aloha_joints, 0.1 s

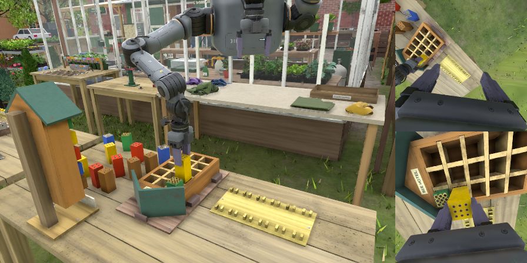R joints 64 52 -86 88 -73 -15 69, 468 -333 173, 0 0 -100, -81 58 0, 43. L joints 143 4 -110 117 -50 40 -152, 318 -40 527, 0 0 -100, 0 100 0, 94. Torso joints 736. Base. Camera 1383 -300 657, -93 3 -38, 5 100 -5
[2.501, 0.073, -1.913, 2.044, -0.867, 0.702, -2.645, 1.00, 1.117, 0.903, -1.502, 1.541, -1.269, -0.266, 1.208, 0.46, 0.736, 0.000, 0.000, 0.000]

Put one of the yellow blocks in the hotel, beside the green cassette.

[2.502, 0.073, -1.913, 2.045, -0.867, 0.702, -2.645, 1.00, 1.102, 0.895, -1.506, 1.523, -1.249, -0.272, 1.195, 0.35, 0.736, 0.000, 0.000, 0.000]
